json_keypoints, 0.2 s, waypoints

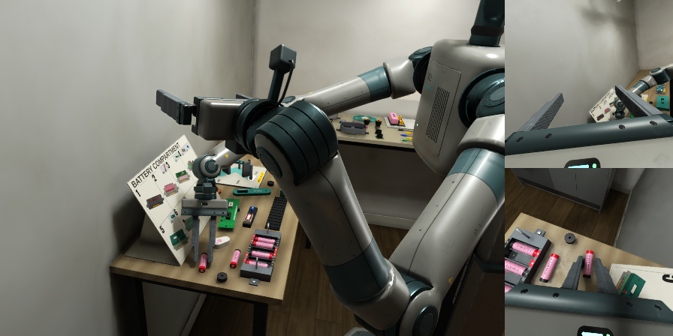R 699 110 877, -5 51 -86, 100 10 0, 30. L 641 349 1398, 56 -83 -7, -83 -55 -13, 128. Camera 519 934 1556, 6 -90 -42, -100 -8 4
{"right": {"points": [705.3, 48.6, 980.1, 673.8, 107.7, 877.3, 723.7, 112.6, 877.1]}, "left": {"points": [574.1, 448.3, 1406.3, 579.9, 308.6, 1388.3, 702.3, 389.6, 1407.5]}}

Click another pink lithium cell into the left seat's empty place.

{"right": {"points": [704.0, 51.1, 975.8, 673.2, 110.1, 872.9, 723.1, 114.9, 872.9]}, "left": {"points": [573.9, 447.4, 1406.5, 579.8, 307.7, 1388.4, 702.1, 388.7, 1407.9]}}
